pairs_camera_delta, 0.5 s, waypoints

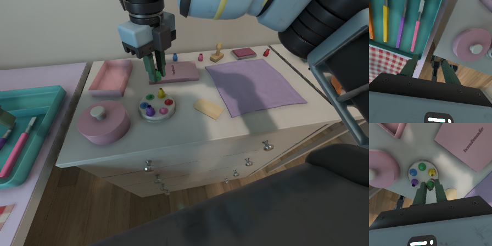R -72 -129 357, -1 58 82, 61 -64 46, 21. L -338 1 222, -1 57 82, 95 -25 18, 60. Base. Head -18 55. Camera 1140, 0 -57 -82

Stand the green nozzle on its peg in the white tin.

R: position x=-36 y=+15 z=+28 rotation rx=+0.4 ry=-0.9 rz=-0.4 grip=-3 | L: position x=+0 y=+0 z=+0
